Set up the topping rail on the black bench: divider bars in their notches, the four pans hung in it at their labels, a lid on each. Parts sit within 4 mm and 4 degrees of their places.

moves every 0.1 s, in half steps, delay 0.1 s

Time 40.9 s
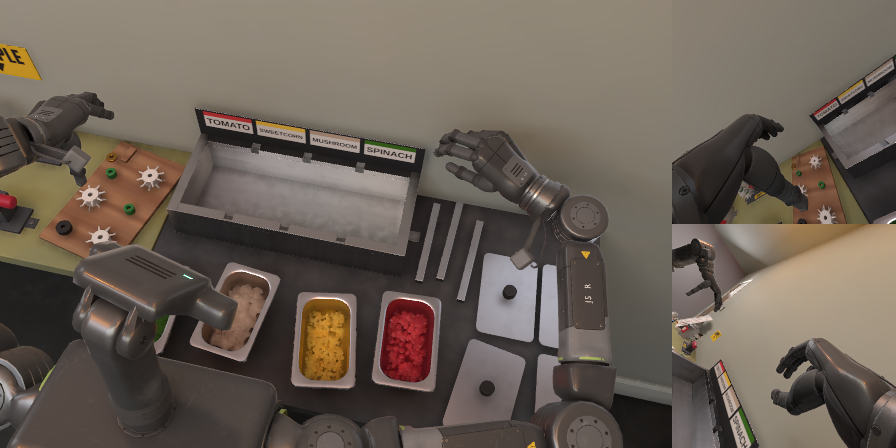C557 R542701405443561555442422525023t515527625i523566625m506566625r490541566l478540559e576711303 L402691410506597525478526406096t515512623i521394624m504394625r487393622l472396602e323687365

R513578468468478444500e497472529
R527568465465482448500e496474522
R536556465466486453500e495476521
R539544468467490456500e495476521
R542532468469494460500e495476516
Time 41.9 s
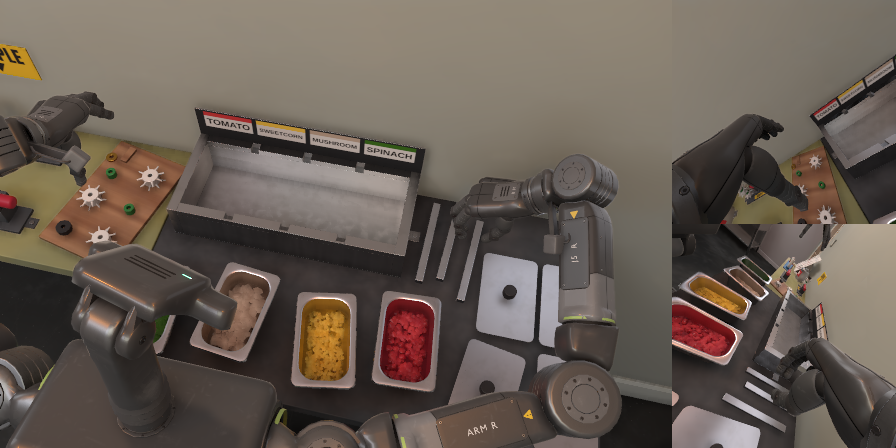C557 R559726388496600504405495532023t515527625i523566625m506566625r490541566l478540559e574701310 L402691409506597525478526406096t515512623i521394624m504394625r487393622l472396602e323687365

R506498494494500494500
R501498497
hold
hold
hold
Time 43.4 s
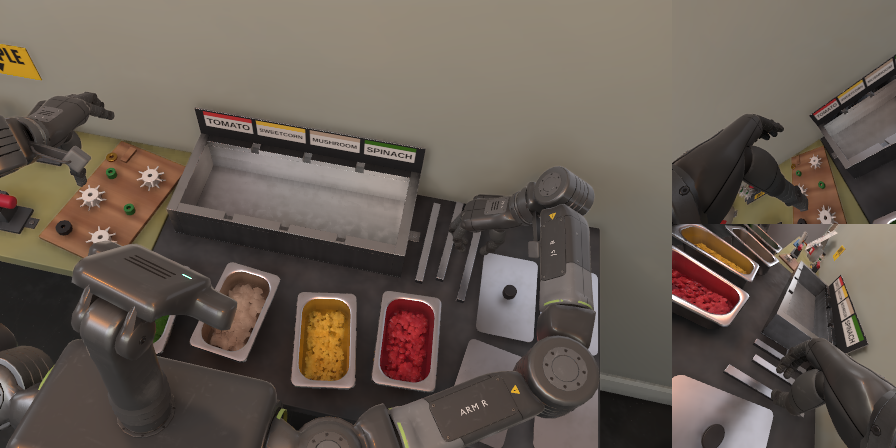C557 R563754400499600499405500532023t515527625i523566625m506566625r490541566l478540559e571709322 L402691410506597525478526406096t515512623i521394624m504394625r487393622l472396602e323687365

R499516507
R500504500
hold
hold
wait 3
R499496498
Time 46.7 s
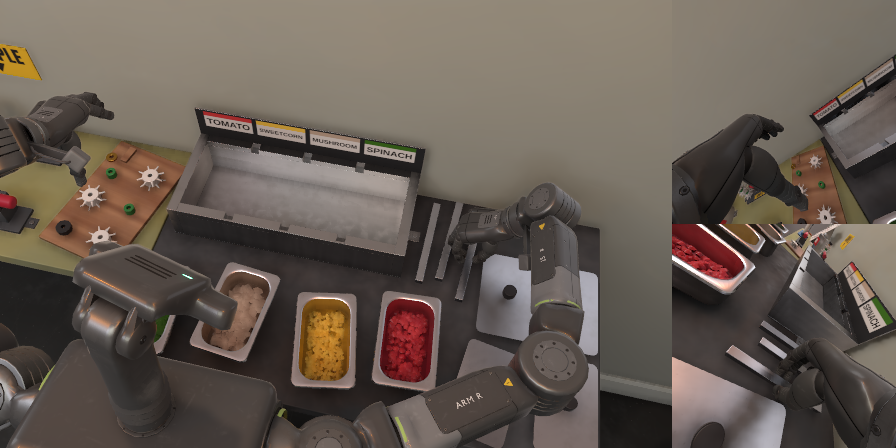C557 R564766401501600500405501532009t515534624i523559625m506559625r490540563l479540557e571712322 L402691410506597525478526406096t515512623i521394624m504394625r487393622l472396602e323687365

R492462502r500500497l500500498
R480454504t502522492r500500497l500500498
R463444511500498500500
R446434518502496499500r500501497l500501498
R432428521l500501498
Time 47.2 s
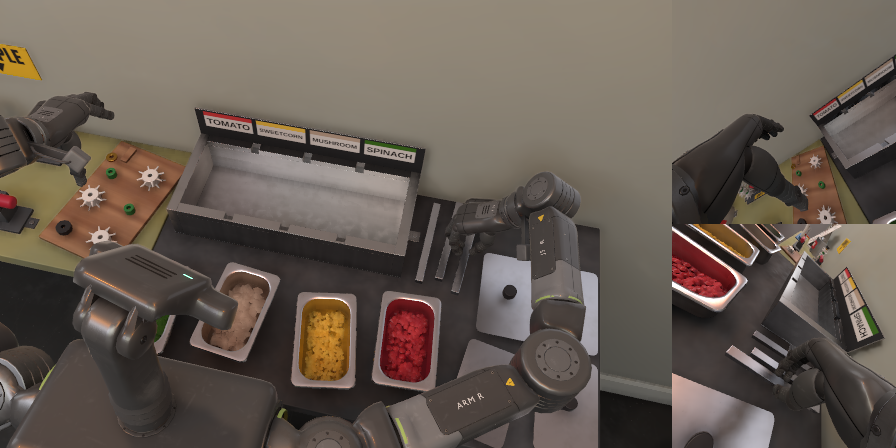C557 R559756403501600500405501532000t516546621i523554624m506552622r490540559l479540554e570708324 L402691410506597525478526406096t515512623i521394624m504394625r487393622l472396602e323687365

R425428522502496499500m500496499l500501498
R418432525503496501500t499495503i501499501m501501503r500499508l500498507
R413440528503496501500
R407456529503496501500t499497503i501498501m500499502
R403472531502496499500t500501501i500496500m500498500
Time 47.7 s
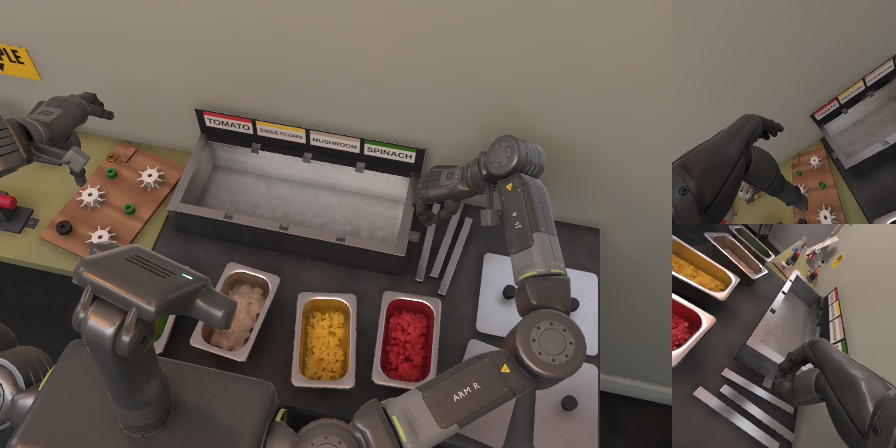C557 R539740410501600502404501528000t515542624i524554625m507553625r491540565l478538559e567702331 L402691410506597525478526406096t515512623i521394624m504394625r487393622l472396602e323687365

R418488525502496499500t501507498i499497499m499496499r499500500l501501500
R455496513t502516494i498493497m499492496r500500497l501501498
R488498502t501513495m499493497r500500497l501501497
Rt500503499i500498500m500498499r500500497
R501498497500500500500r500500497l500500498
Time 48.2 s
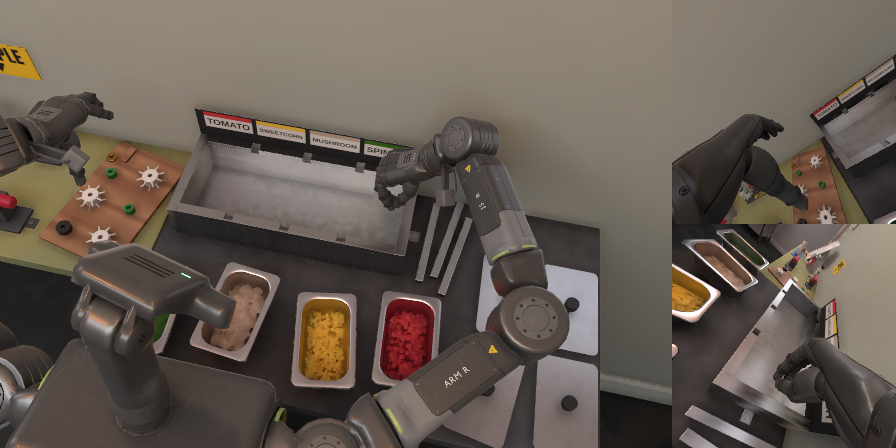C557 R526738414502600503404501526000t515544624i524552625m506550625r490540563l479540557e564702335 L401691410506597525478526406096t515512623i521394624m504394625r487393622l472396602e323687365

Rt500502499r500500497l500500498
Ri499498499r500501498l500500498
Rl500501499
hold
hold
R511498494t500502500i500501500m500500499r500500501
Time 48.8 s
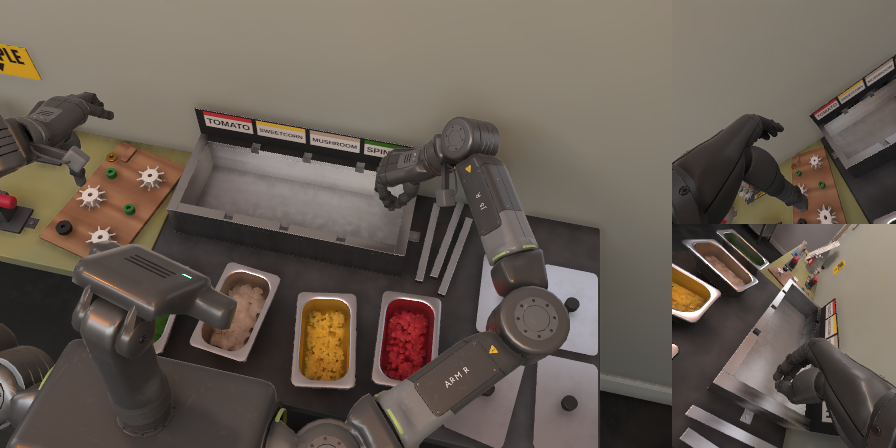C557 R526738414502600503404501526000t515543624i524552625m506551625r490541560l479540555e564702335 L401691410506597525478526406096t515512623i521394624m504394625r487393622l472396602e323687365

R526498489500502500500t500494500i500506500m500507500r500500502l500500502
R550506480498506501500t500487501i501512501m500513501r500500504l500500503
R574516474498510501500t500485500i501513500m500514501l500500502
R590534468499512503500i500509500l500500502
R591552467499512503500t500495500m500504500r500500502
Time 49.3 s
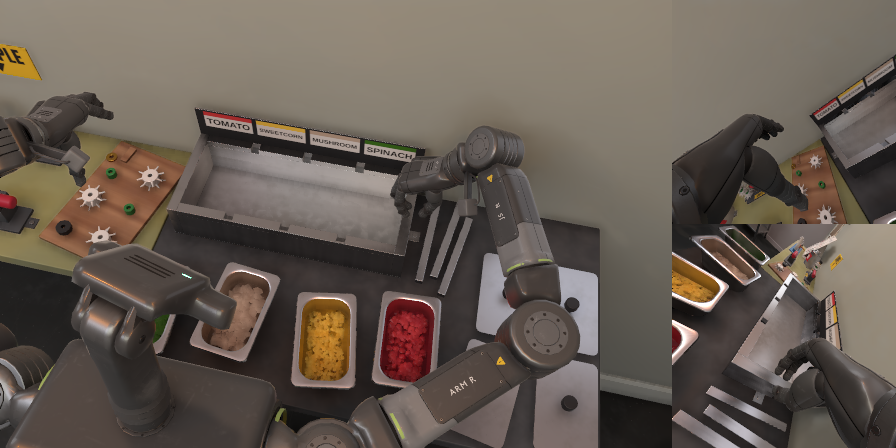C557 R539741409501600502405500532020t515529624i524565625m506565625r490541564l478540557e568704328 L401691410506597525478526406096t515512623i521394624m504394625r487393622l472396602e323687365

R588566469498510501500
R576568473497510499500l500499501
R561560479498508501500
R543542484498506501500
R526524489l501499501
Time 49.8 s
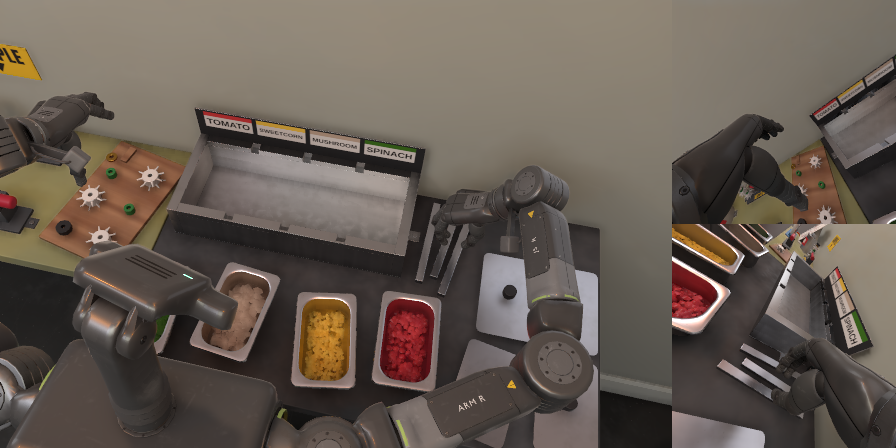C557 R557757403500600500408500539023t515528625i524566625m506566625r490541566l478540559e571710321 L402691410506597525478526406096t515512623i521394624m504394625r487393622l472396602e323687365

hold
hold
hold
hold
R497500499
R499508498500502500500
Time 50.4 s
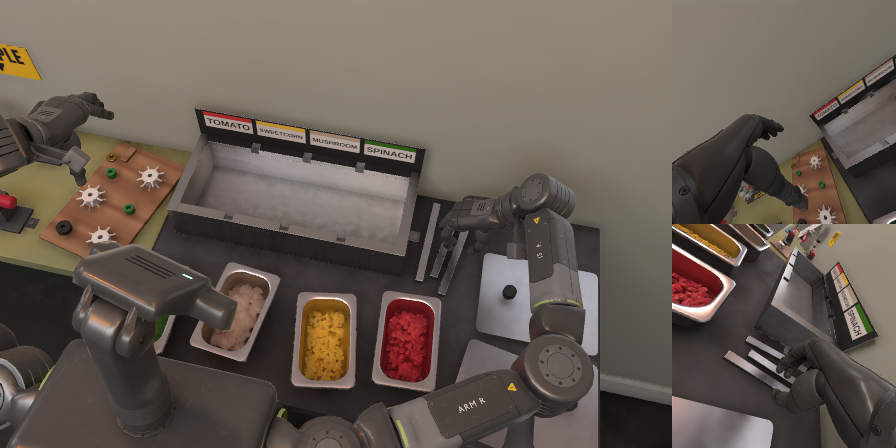C557 R559758403500600500408500540023t515528625i524566625m506566625r490541566l479539560e571711321 L402691410506597525478526406096t515512623i521394624m504394625r487393622l472396602e323687365

R499520498
R499526498
R502524499
R505514497
R508506494
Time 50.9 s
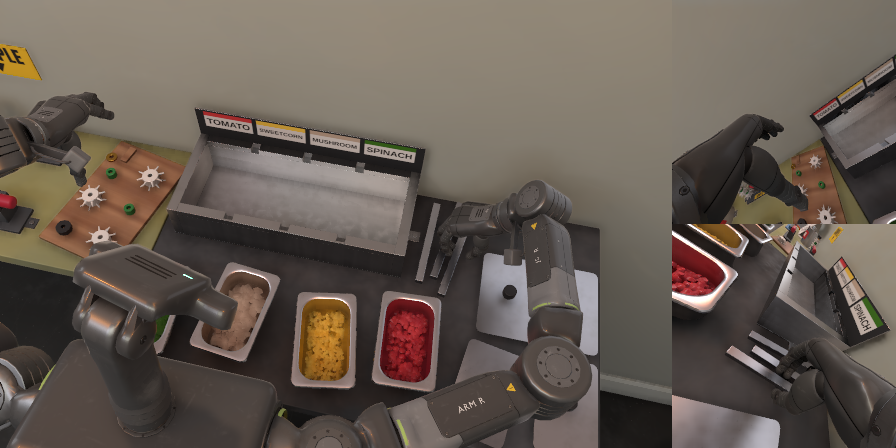C557 R559764403500600500408500540023t515528625i524566625m506566625r490541566l479539560e571712321 L402691410506597525478526406096t515512623i521394624m504394625r487393622l472396602e323687365

R510498493
R510498493
R504500498
R497504499
R494506501
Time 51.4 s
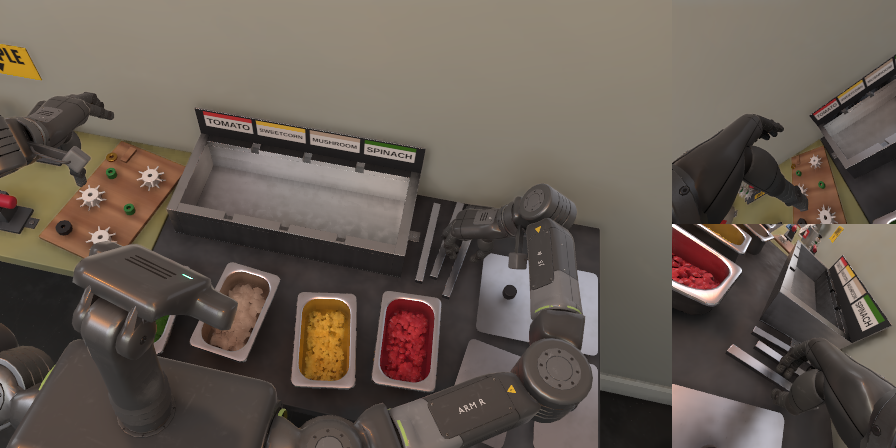C557 R561764402500600500409500540023t515528625i524566625m506566625r490541566l479539560e571713320 L402691410506597525478526406096t515512623i521394624m504394625r487393622l472396602e323687365

R496508500
hold
hold
hold
R497500499t500506500i500495500m500495500
hold
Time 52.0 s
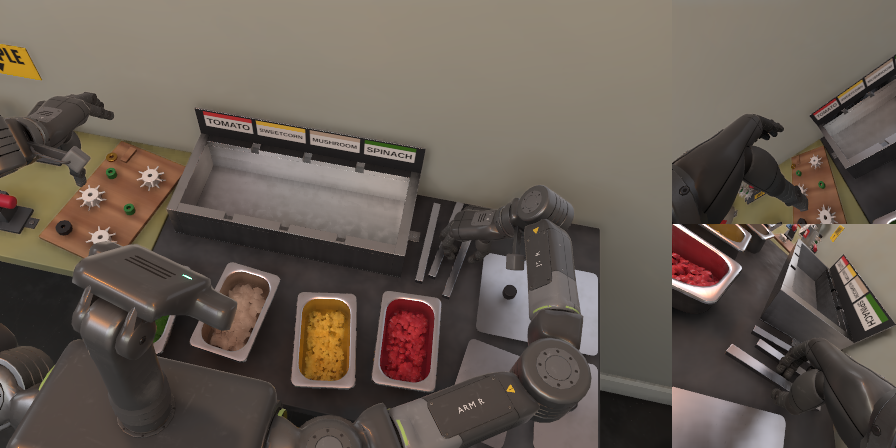C557 R560766402500600500409500540023t515528625i524566625m506565625r490541566l479539560e571713320 L402691410506597525478526406096t515512623i521394624m504394625r487393622l472396602e323687365

R497500499t500506500i500495500m500495500
Rt500505500i500495500m500495500
Rt500501500i500495500m500498500
Rt500504498i500498499m500499499
Rt501513496i499496498m500496498r500500498l500501498
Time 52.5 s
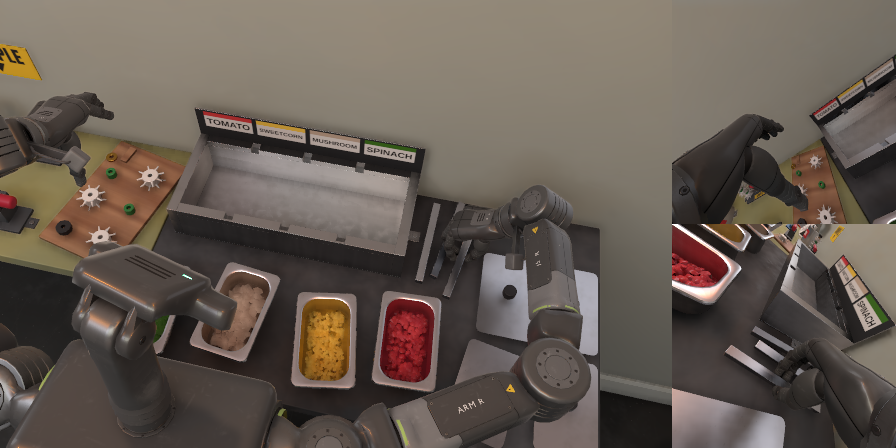C557 R560766402500600500409500540012t515532625i524559626m506560625r490541566l479539560e571713320 L402691410506597525478526406096t515512623i521394624m504394625r487393622l472396602e323687365

Rt502521492i498493497m500492496r500500497l500500497
R497490499t502523492i498490497m500491496l501500497
R497476499t502521492m499490496r500500497l501500497
R492456502i498489496r500500497
R483442502502498499500l500500498
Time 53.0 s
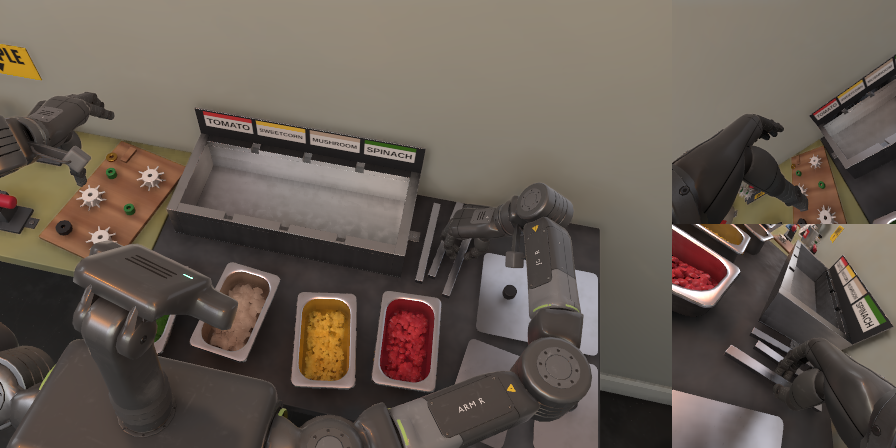C557 R560762403500600500409500540010t515535624i524560626m506560625r490541562l479539556e571712320 L402691410506597525478526406096t515512623i521394624m504394625r487393622l472396602e323687365

R466426509502494499500r500500497l500500498
R451414515502492499500e492464520
R432414521502492499500r499500497l500501498
R415426527502490499500
R399450531502490499500
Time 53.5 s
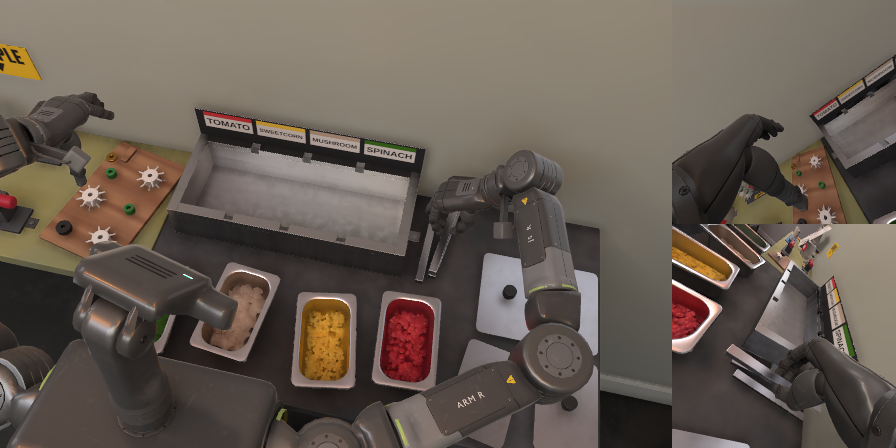C557 R546743407501600502406500534009t515535624i523560625m506560625r490540558l479540553e569705325 L402691410506597525478526406096t515512623i521394624m504394625r487393622l472396602e323687365

R392472535504492498500r500501499l500501499
R390486536504492500500
R388492537503492501500
R390496536503492501500r500501499l500501499
R394498534502492499500
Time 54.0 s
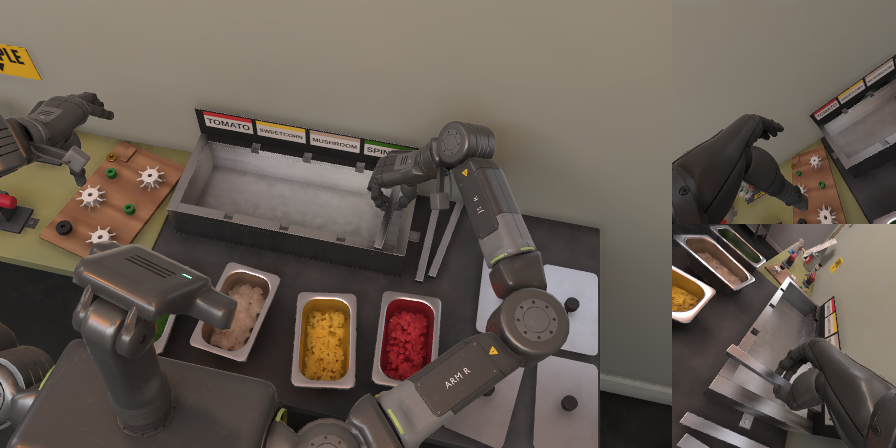C557 R521740416501600503404500528009t515535624i523560625m506560625r490541557l478541552e564703335 L402691410506597525478526406096t515512623i521394624m504394625r487393622l472396602e323687365

R410496527502492499500
R433496520r500501499
R460496510503498501500
hold
R497498499
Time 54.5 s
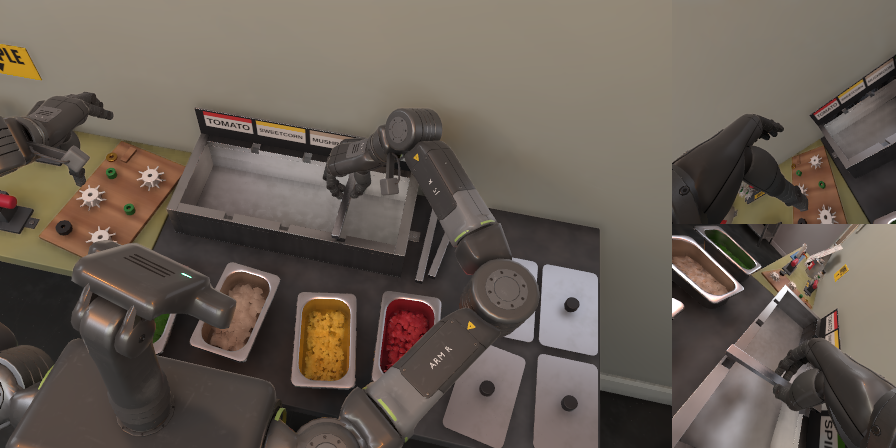C557 R503739422502600505403500524009t515535624i523560625m506560625r490543556l478542551e556702346 L401691410506597525478526406096t515512623i521394624m504394625r487393622l472396602e323687365

hold
hold
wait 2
R503498496
hold
hold
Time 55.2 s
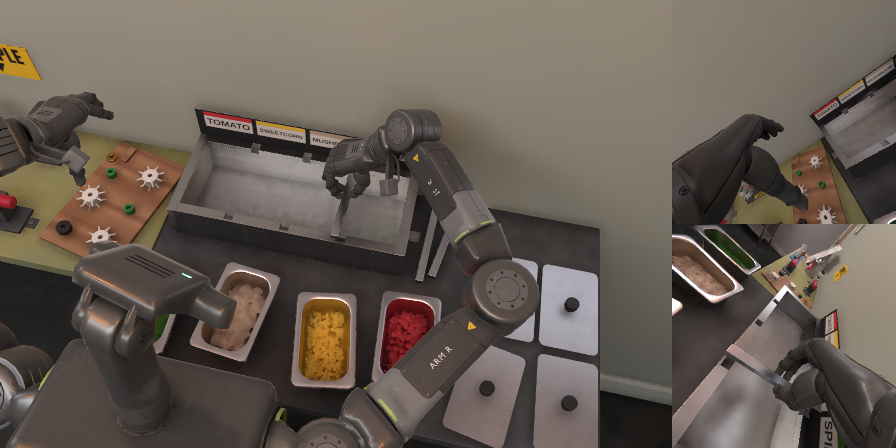C557 R504740422501600505403500524009t515535624i523560625m506560625r490543556l478542551e556702346 L401691410506597525478526406096t515512623i521394624m504394625r487393622l472396602e323687365

hold
R506508506500496500500
R509518513501494502500
R507520512501494502500
R502516504
R503508496
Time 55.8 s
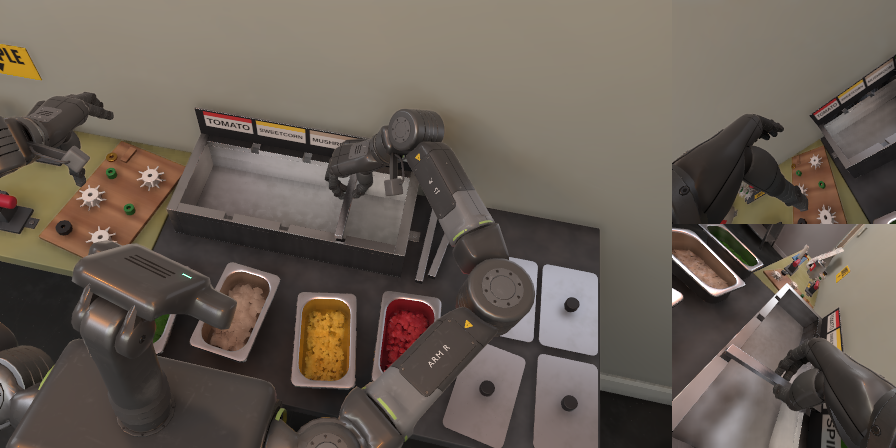C557 R505743424500600505402499521009t515535624i523560625m506560625r490543556l478542551e555704348 L401691410506597525478526406096t515512623i521394624m504394625r487393622l472396602e323687365

R507502496502500499500
R507500496
R507500496
R508500494498500501500
R508500494496500500500
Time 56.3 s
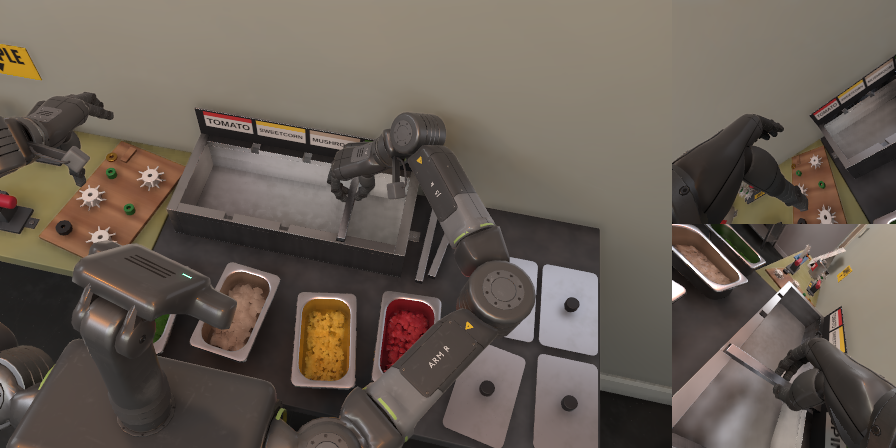C557 R506745424501600506402499520009t515535624i523560625m506560625r490543556l478542551e555705347 L401691410506597525478526406096t515512623i521394624m504394625r487393622l472396602e323687365

R503502494492500502500t501519493m500490495
R499506494488500504500
R498506496
R496504497496500500500
R494500497
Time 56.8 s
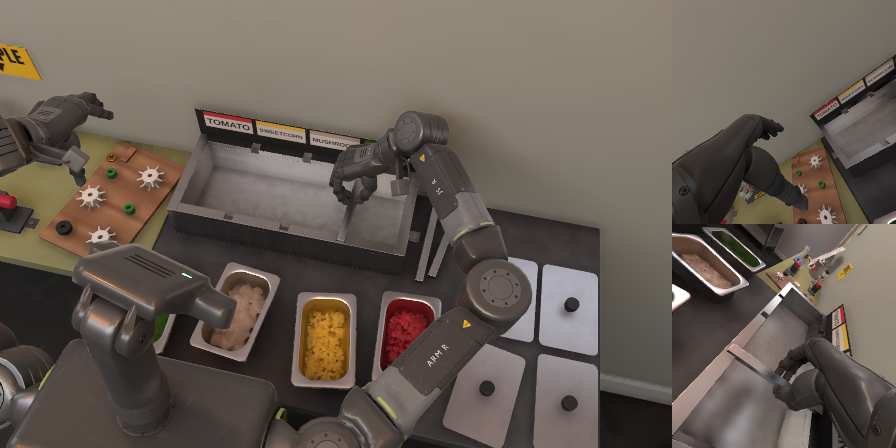C557 R507746423499600500402499521009t516535624i523560625m506559625r490543556l478542551e554706348 L401691410506597525478526406096t515512623i521394624m504394625r487393622l472396602e323687365

R492498498
R493500499
R494500501
R498502501
R502504499
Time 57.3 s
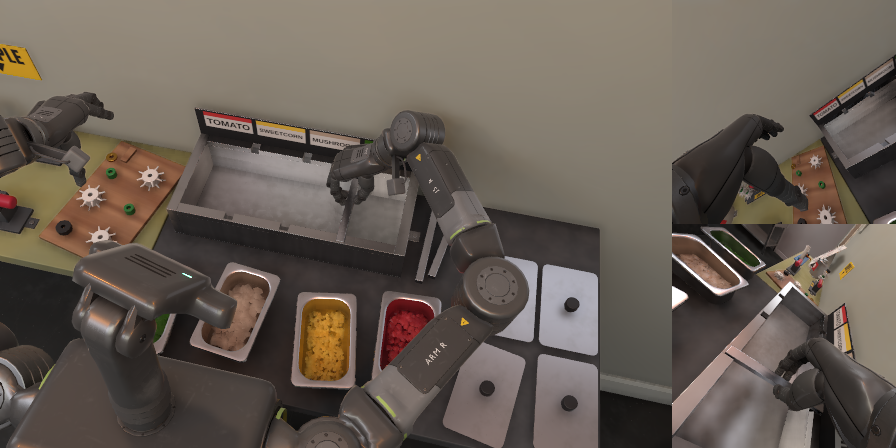C557 R505746423499600499402499521010t515534624i523559625m506559625r490543556l478542551e553706349 L401691410506597525478526406096t515512623i521394624m504394625r487393622l472396602e323687365

R504504500
R504502498
R504500498
hold
hold
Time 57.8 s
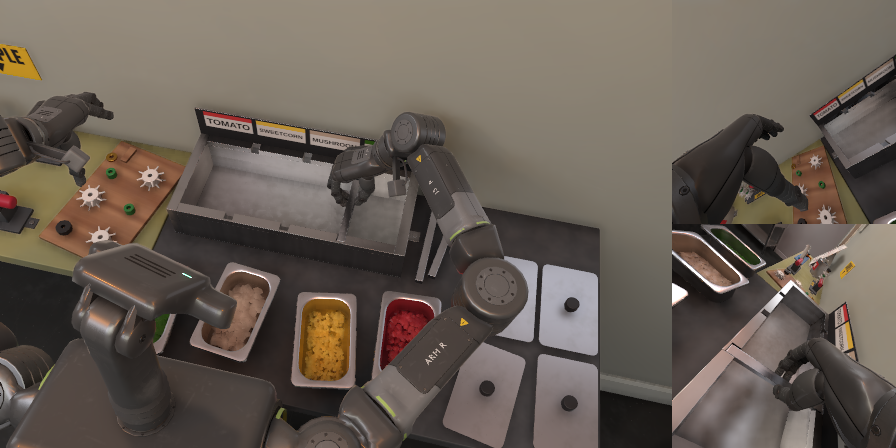C557 R506748423499600499402499521009t515535624i523559625m506559625r490543556l478542551e553706349 L401691410506597525478526406096t515512623i521394624m504394625r487393622l472396602e323687365

hold
Rt501510497i499495498m500495498
Rt500501500i500500501m500499500
Rt500499500i500501500m500501500
Rt500498500i500501500m500502500
Ri500502499m500502499
Rt500498500i500503500m500503500
Rt500496500i500505500m500504500r500500503l501498502
Ri500503500r500499504l500499503
Rr500498507l501498506
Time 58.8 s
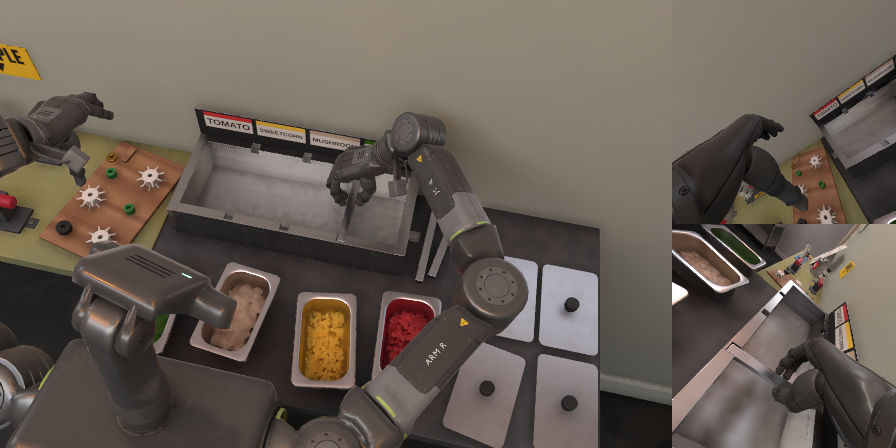C557 R506748423499600499402499521020t515530625i523565625m507564625r490542557l478541552e553706349 L401691410506597525478526406096t515512623i521394624m504394625r487393622l472396602e323687365

Rl500500504
R499492498r500500504l500500502
R499478498r500500502l500500502
R509464495r500500502
R525458491500502500500
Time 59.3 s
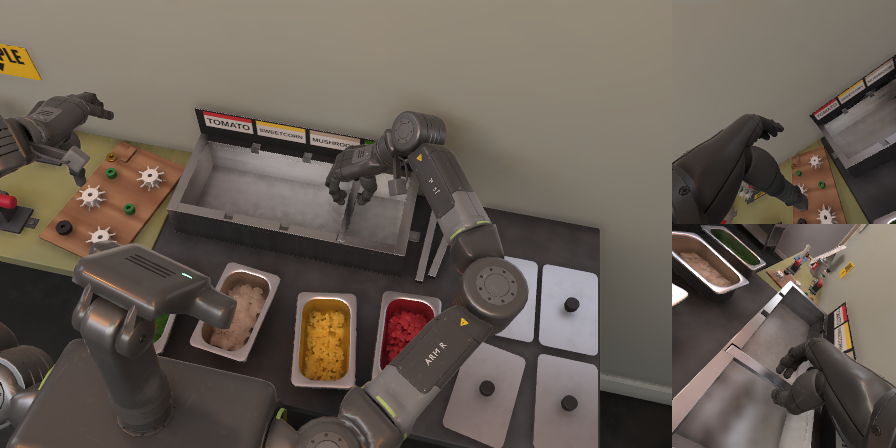C557 R506746423499600499402499521022t515528624i523565625m507565625r490541564l478540557e553706349 L401691410506597525478526406096t515512623i521394624m504394625r487393622l472396602e323687365

R552462486500504500500r500500502l500500501
R578472481500508500500e526484468
R600482479502510499500l501500501
R603488477502508499500
R603494477500508500500
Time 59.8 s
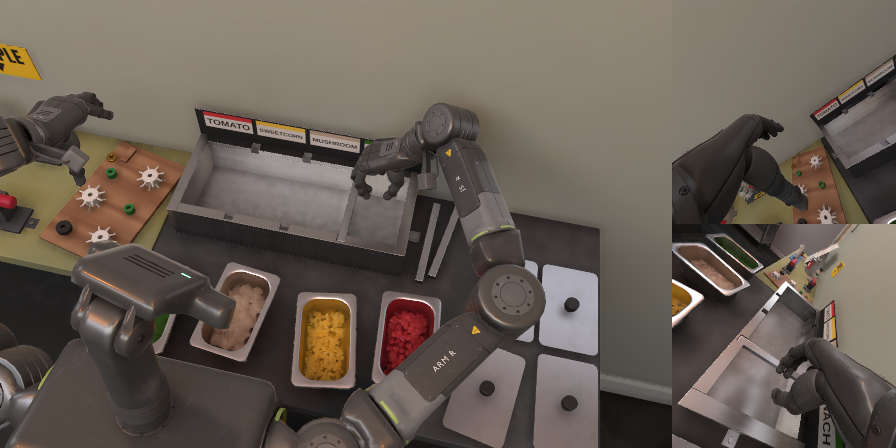C557 R520739420499600499403500525022t515528624i523565625m507565625r490541566l478540559e558702343 L401691410506597525478526406096t515512623i521394624m504394625r487393622l472396602e323687365

R601504478500510500500l500499501
R594524477499510498500
R586546479501510497500
R570564483501510497500
R554574487500510500500
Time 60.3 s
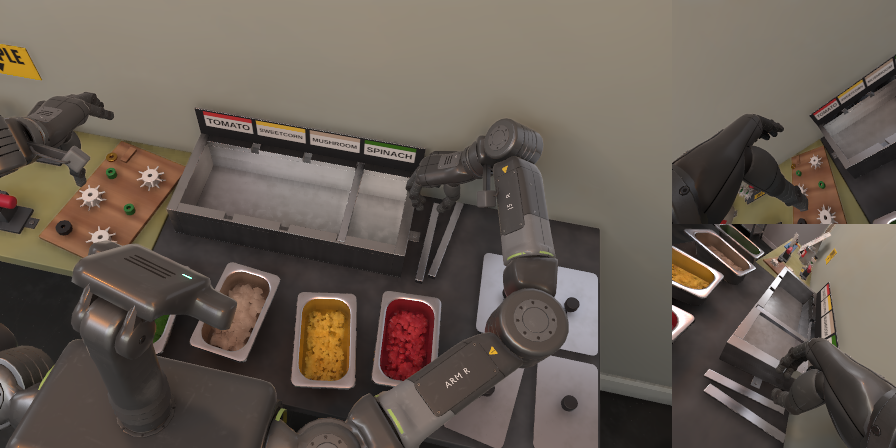C557 R545743415500600500406500533022t515528624i523565625m507565625r490541566l479539560e564704335 L401691410506597525478526406096t515512623i521394624m504394625r487393622l472396602e323687365

R536568490500506500500
R523550492500504500500
R512528496
R505510497501502497500
R499500498
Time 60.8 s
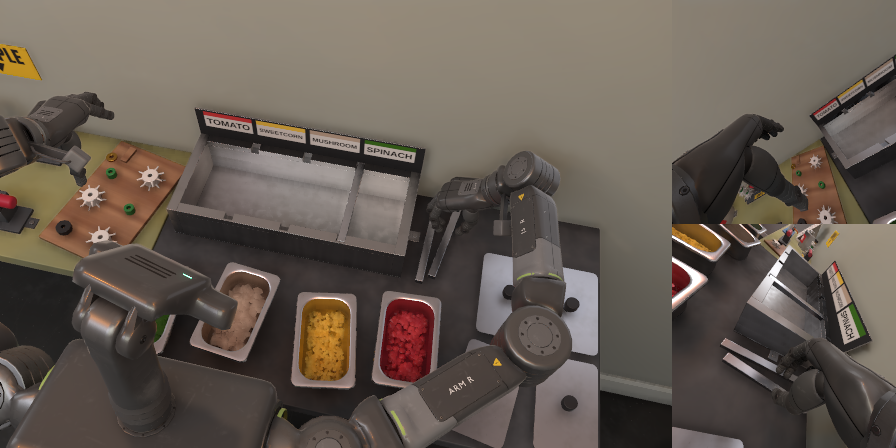C557 R554758413500600500407500538022t515528624i523565625m507565625r490541566l479539560e566711331 L402691410506597525478526406096t515512623i521394624m504394625r487393622l472396602e323687365

hold
hold
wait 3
R497496499
hold
hold
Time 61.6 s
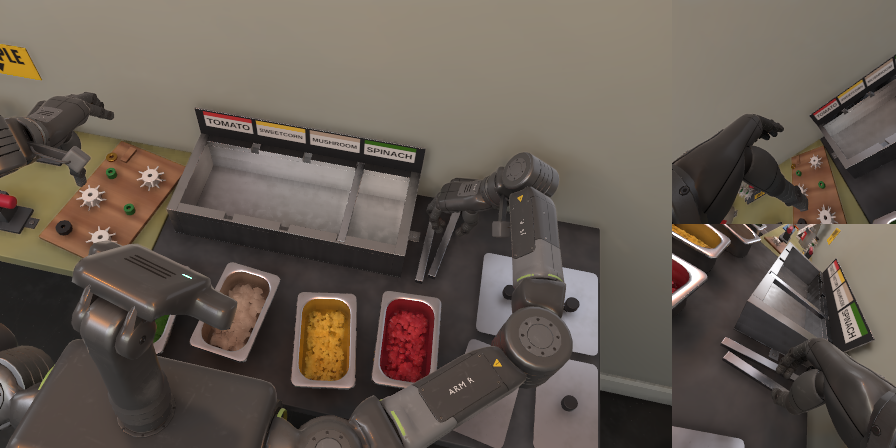C557 R554758413501600500408501538022t515528624i523565625m507565625r490541566l479539560e566711331 L402691410506597525478526406096t515512623i521394624m504394625r487393622l472396602e323687365

hold
R499512498501502502500
R499526498
R501534497
R499528498
R499520498
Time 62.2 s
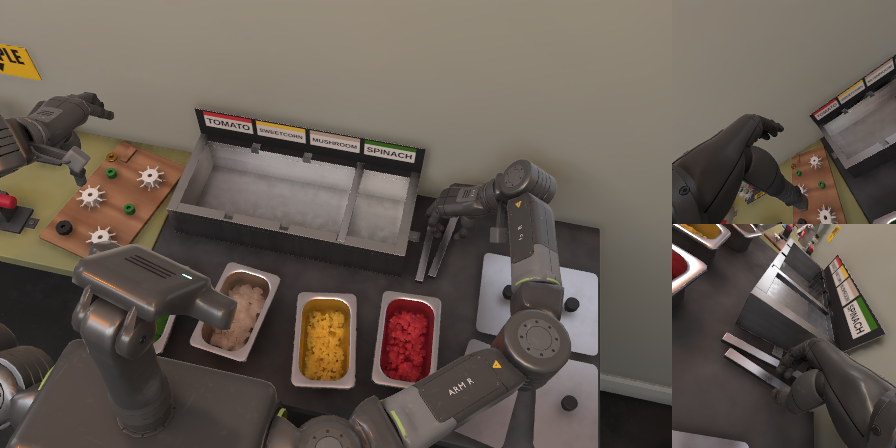C557 R554763413500600500408500539022t515528624i523565625m507565625r490541566l479539560e566713331 L402691410506597525478526406096t515512623i521394624m504394625r487393622l472396602e323687365

R499514498500500500500
hold
hold
Rm500502501
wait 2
Rt500505500i500496500m500496501
hold
